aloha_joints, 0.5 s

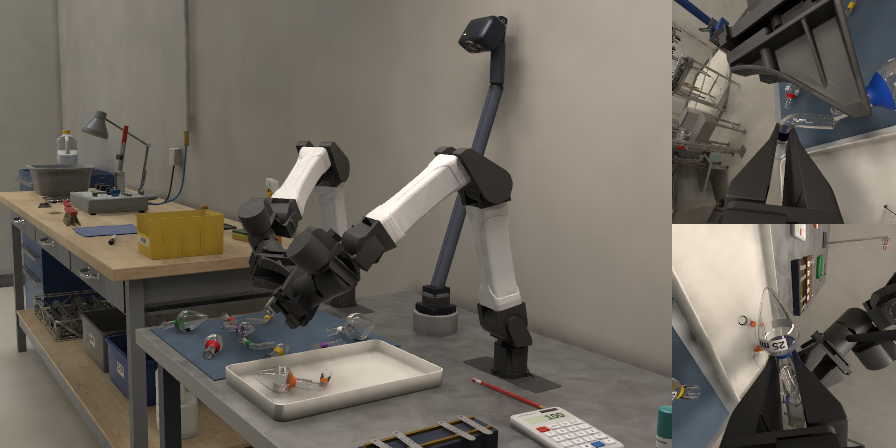R joints 33 17 109 -2 46 55, 365 73 996, 12 91 -41, -11 42 90, 18. L joints 9 12 114 11 39 82, 435 81 1004, 31 -83 -47, -63 19 -75, 12. Camera 1057 1299 1331, -51 -85 -14, -85 52 1
[0.152, 0.208, 1.993, 0.196, 0.685, 1.425, 0.16, 0.582, 0.296, 1.899, -0.030, 0.809, 0.966, 0.24]

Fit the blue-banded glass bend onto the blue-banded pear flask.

[0.169, 0.140, 2.065, 0.123, 0.706, 1.475, 0.10, 0.584, 0.297, 1.898, -0.029, 0.795, 0.966, 0.20]
